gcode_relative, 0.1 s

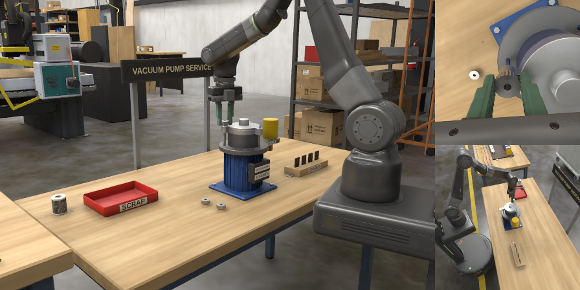R 570 -129 251, 0 0 -100, -59 -81 -1, 28. Base. Camera -97 1036 514, 50 -83 -25, -86 -51 0

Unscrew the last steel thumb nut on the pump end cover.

G91 G1 X-0.1 Y0.4 Z0.3 A0.0 B-0.1 C12.1 S18.9
